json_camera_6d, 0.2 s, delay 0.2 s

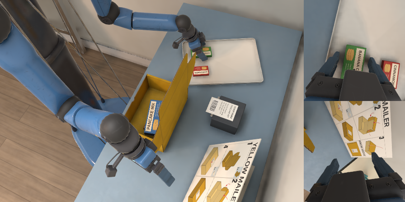R 19 215 824, 50 66 57, 60 21 -77, 94. L 252 -247 1362, 54 39 75, 2 88 -48, 82. Base. Camera 1123, -10 -47 -88
{"right": {"position": [0.019, 0.215, 0.824], "rotation": [0.625, -0.726, 0.287, 0.599, 0.210, -0.773], "gripper": 0.094}, "left": {"position": [0.252, -0.247, 1.362], "rotation": [0.843, -0.274, -0.463, 0.022, 0.878, -0.479], "gripper": 0.082}, "base": [0.000, 0.000, 0.000]}

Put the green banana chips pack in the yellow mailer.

{"right": {"position": [0.019, 0.215, 0.824], "rotation": [0.625, -0.726, 0.287, 0.599, 0.210, -0.773], "gripper": 0.094}, "left": {"position": [0.252, -0.247, 1.362], "rotation": [0.843, -0.274, -0.463, 0.022, 0.878, -0.479], "gripper": 0.045}, "base": [0.000, 0.000, 0.000]}
